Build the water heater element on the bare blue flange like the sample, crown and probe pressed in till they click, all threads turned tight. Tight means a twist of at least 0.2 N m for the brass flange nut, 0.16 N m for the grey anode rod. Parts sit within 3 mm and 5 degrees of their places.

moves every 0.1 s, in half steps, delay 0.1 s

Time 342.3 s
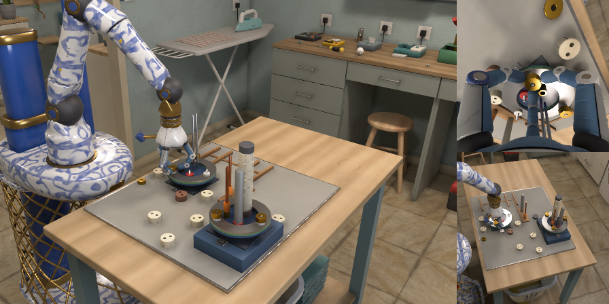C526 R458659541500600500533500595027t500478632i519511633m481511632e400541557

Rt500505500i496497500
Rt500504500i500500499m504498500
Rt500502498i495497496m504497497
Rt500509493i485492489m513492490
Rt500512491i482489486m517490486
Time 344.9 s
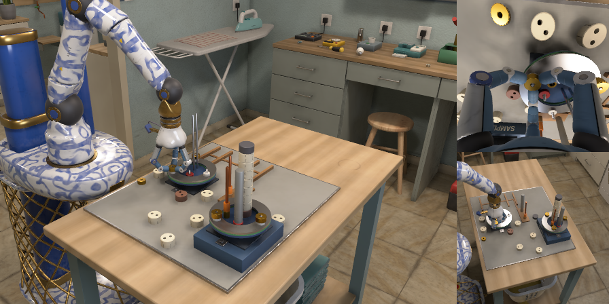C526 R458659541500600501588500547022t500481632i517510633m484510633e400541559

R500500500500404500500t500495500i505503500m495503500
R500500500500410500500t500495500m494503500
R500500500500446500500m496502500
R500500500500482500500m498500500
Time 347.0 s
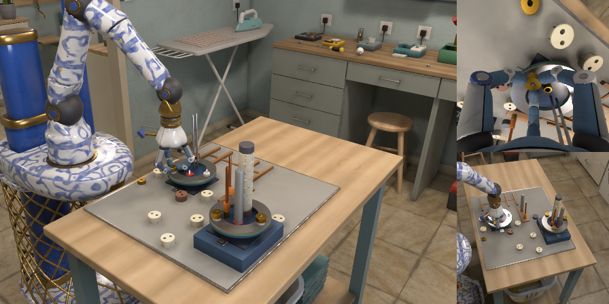C526 R458659541500600500567500574020t500482631i517508631m486511631e400541558

R499500502500526500500
R499500502500516500500
R499500502502514501500m517485483
R499500502502512501500
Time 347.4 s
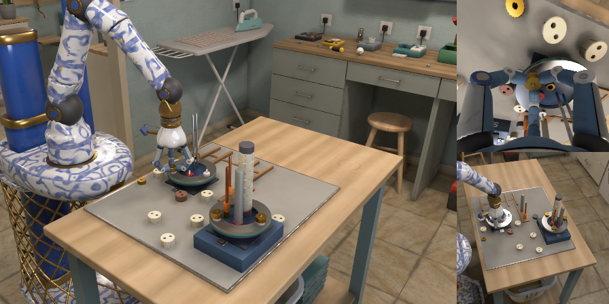C526 R458659541500600500578500562020t500482631i517507631m486511631e401541559

R499500502500512500500
R499500502500512500500i477492483m517484484
R499500502500514500500
R499500502500514500500
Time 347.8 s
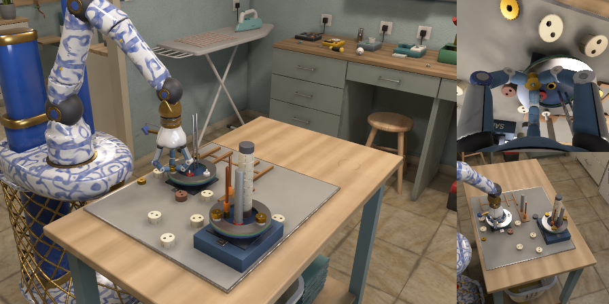C526 R458659541500600500583500556020t500482631i517507631m486511631e401541559

R499500502500512500500
R499500502500512500500
R499500502500514500500i476493483m516483484
R500500500500500500500
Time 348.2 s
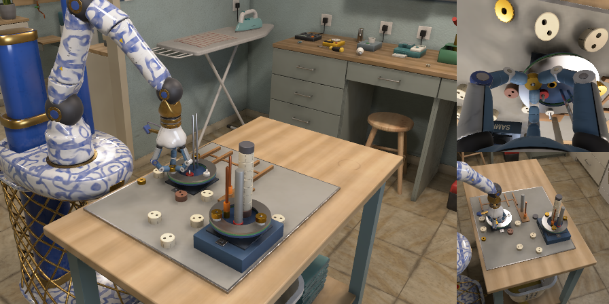C526 R458659541500600500588500548020t500482631i517507631m486511631e401541560

hold
hold
hold
hold
R500500500500508500500
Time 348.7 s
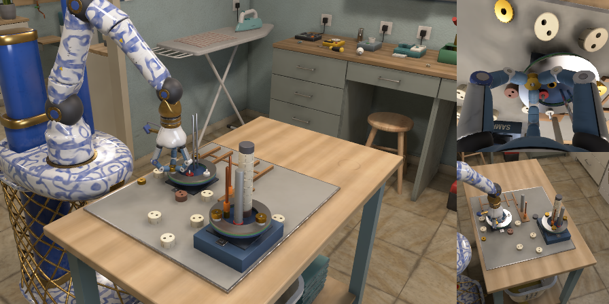C526 R458659541500600500587500549020t500482631i517508631m486510631e401541559

R500500500500514500500
R500500500500516500500i476494483m516483483
R500500500500516500500
R500500500500514500500
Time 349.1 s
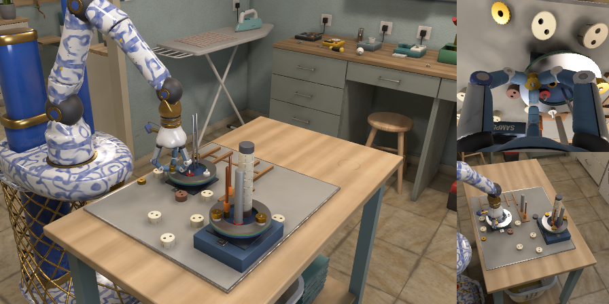C526 R458659541500600500591500542020t500482631i517508631m486510631e401541560

R500500500500500500500
hold
hold
hold
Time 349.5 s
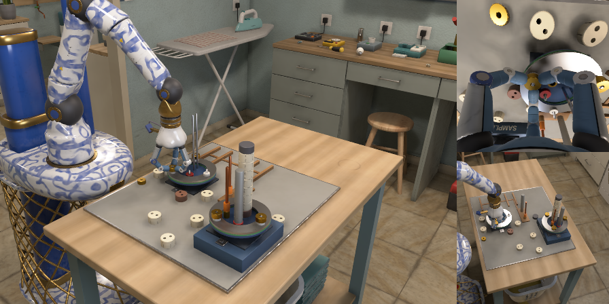C526 R458659541500600500591500541020t500482631i516509631m485510631e401541560

hold
R500498500t500514490i480491485m517486485
Rt500507496i490497494m508493494
R500496500t500499500i499500500m501500500
R500492500i501501500m499500500
R496480499t500498500i502501500m498501500
R487470500499502502500t500498499m497501499
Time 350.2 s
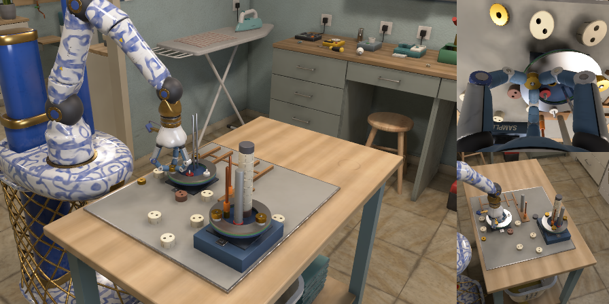C526 R458658541500600500591500541022t500480632i517510632m485511632e399541560

R459478502498504506500t500496500i504502500m496502500
R434496504497504510500t500494501i505503501m494502501
R418522510497504510500
R416542513498504509500m496501501
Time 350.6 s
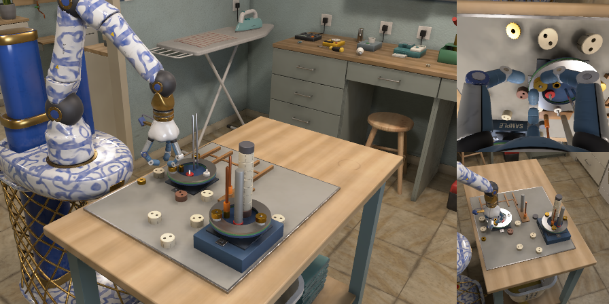C526 R447655541496600498592505539032t500476632i521512632m480512632e391538562

R429546513498504506500
R450536510499502504500
R474520506
hold
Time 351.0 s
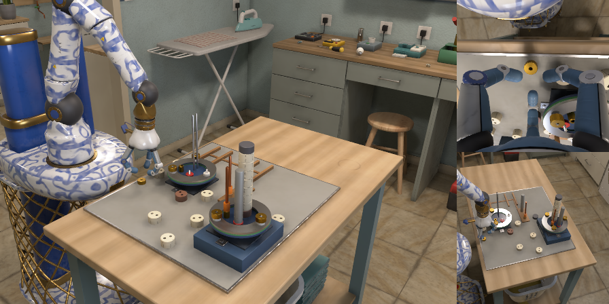C526 R433664544492600497593509537036t500474632i522513632m477513632e390538562

hold
hold
hold
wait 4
R498524499
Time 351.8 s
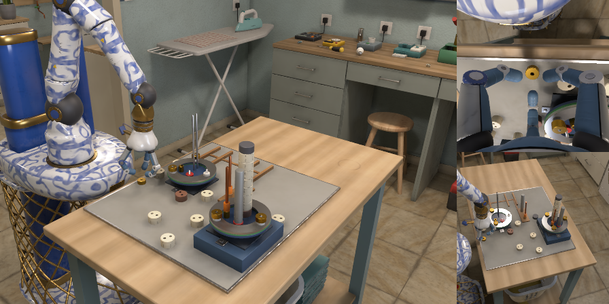C526 R433664544492600497593509537036t500474632i522513632m477513632e390538562

R497546497498498499500
R497544497
R497528500
R498512499
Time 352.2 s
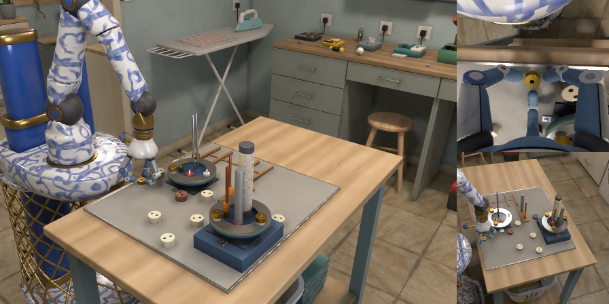C526 R433672544492600496592509537036t500474632i522513632m477513632e398540560

R500504500i501501501
hold
Rm499501502
Rt500504500i499500501m501500501
R500502500t500505500i497499501m503498501
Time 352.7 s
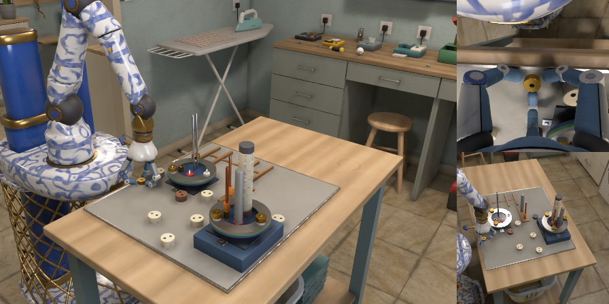C526 R433673544493600496592508537035t500475633i522512631m478513631e398540560

Rt500505500
Rt500504500i497499501m503498501
Rt500503500i497498501m503498501
Rt500503500i497498501m503499501
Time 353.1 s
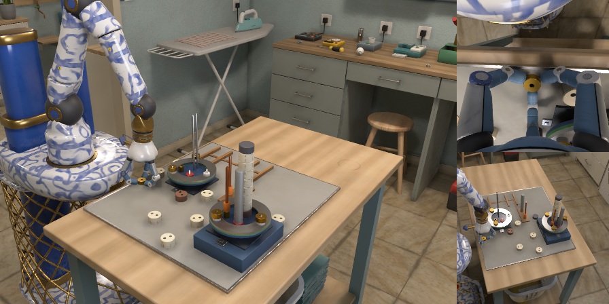C526 R433673544493600496592508537026t500480633i519511631m481510632e398540560

Ri497498501m504499501
Rt500500499i499500500m502500500
Rt500502498i497498498m504498498
Rt500504497i494497496m505497496
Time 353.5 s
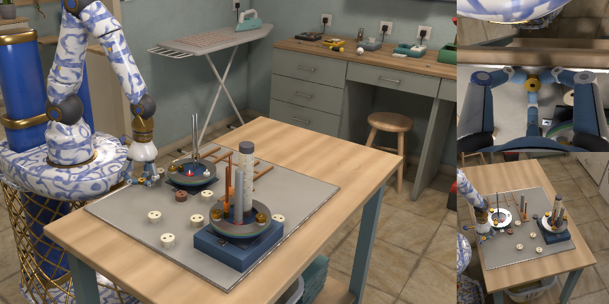C526 R433673544493600496592508537022t500481632i517509632m483509632e398540560

R500500500
Rt500505498m506497498
hold
hold
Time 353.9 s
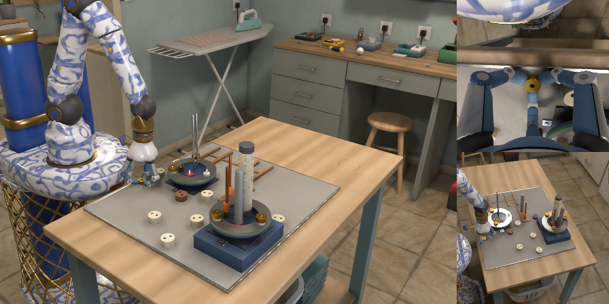C526 R433673544492600496592509537020t500482632i516509631m484509631e398541560

R500476500m506496497
R503452497500504500500
R511448483501518498500
R528456466501538498500
